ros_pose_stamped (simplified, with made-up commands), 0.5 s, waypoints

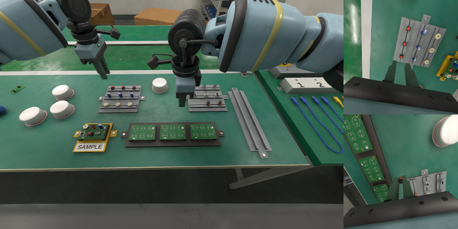R 520 -34 73, -1 0 -100, 100 1 -1, 11. L 648 258 91, 0 0 -100, -100 -1 0, 23. Base. Head 0 54. Camera 231 0 399, 58 0 -81, 0 -100 0
right_pose: {position: {x: 0.5197, y: -0.0343, z: 0.0734}, orientation: {x: -0.702, y: -0.712, z: 0.004, w: 0.001}}
right_gripper: {position: 0.0112}
left_pose: {position: {x: 0.6479, y: 0.2575, z: 0.0911}, orientation: {x: -0.712, y: 0.703, z: 0.001, w: 0.001}}
left_gripper: {position: 0.0233}
base: {forward: 0.0000, left: 0.0000, turn_left: 0.000}
head: {pan: -0.001, tilt: 0.948}

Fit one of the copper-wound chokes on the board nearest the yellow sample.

right_pose: {position: {x: 0.4596, y: 0.0692, z: 0.0683}, orientation: {x: -0.702, y: -0.712, z: 0.003, w: 0.001}}
right_gripper: {position: 0.0086}
left_pose: {position: {x: 0.6476, y: 0.2573, z: 0.0736}, orientation: {x: -0.711, y: 0.703, z: 0.000, w: 0.001}}
